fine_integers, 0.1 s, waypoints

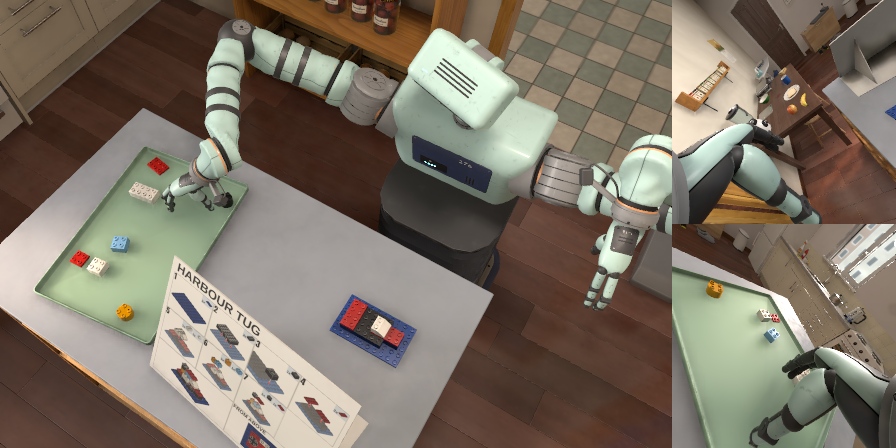R 502 -453 89, -1 1 -100, 49 -87 -1, 75, tips 12 -4 105, 17 83 106, 4 83 106. L 370 329 336, 0 0 -100, -97 -26 0, 81, tips 13 10 103, 18 -89 104, 3 -90 105. Base. Camera 945 186 1199, -44 -26 -86, -51 86 0
50158,-45269,8864,-30266,-8004,91,7453,1231,-449,10468,1740,8276,10564,384,8253,10561,36978,32904,33604,24892,-19126,-5,8060,1277,1032,10332,1781,-8902,10426,345,-8952,10525,0,0,0

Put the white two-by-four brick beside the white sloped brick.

50030,-50579,8798,-30748,-6291,73,7447,1236,-442,10471,1828,8288,10566,301,8222,10581,36985,32915,33595,25050,-18980,-53,8060,1269,1030,10332,1783,-8902,10426,345,-8952,10525,6,-39,-8
